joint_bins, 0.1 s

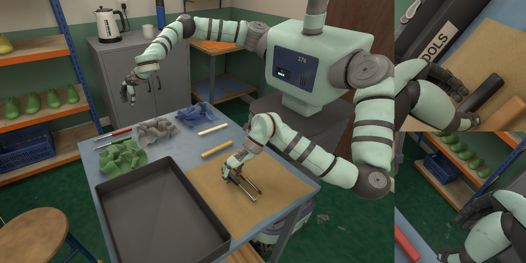R joints 97 61 -92 80 -147 98 -85, 652 -340 133, 23 6 -97, 26 -97 0, 38, tips 13 14 105, 18 64 105, 3 64 105. L joints 44 42 -46 122 57 -112 101, 473 124 17, 0 0 -100, -100 2 0, 27, tips 12 -19 105, 17 -60 106, 4 -59 105. Torso joints 201. Base. Camera 829 481 576, -42 -68 -60, -85 53 -1

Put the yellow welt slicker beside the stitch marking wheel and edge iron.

128 128 128 128 128 128 128 120 128 128 128 128 128 128 128 128 128 129 128 129 129 130 126 129 87 128 128 128 128 128 128 128 128 128 128 128 128 128
